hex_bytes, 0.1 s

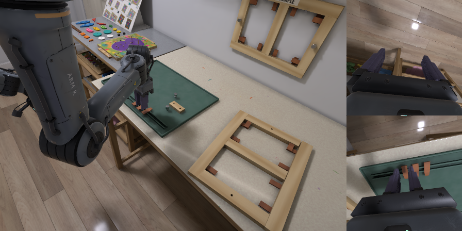R -97 529 606, 0 100 0, -68 0 73, 24. L -538 701 637, 0 100 0, -75 0 66, 94. Base. Camera 1395, 4 69 72, 100 -6 0

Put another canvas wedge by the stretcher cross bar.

7F980085F800800800BF3800800800800800800000800800800
